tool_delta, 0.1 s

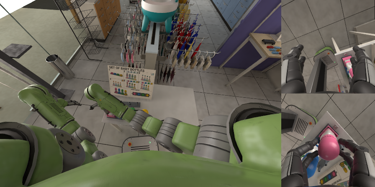R -257 700 269, 0 100 0, -60 0 80, 53, tips 19 -34 146, 18 35 146, -18 35 147, -18 -34 146. L -494 633 215, 0 100 0, 49 0 87, 126, tips 18 74 147, 18 -74 147, -18 -74 147, -18 74 147. Base. Camera 849, 0 87 50, 100 0 0

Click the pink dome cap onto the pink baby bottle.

R500500494500500500505t500496500i500504500m500504500r500495500 L500500500 B500500500
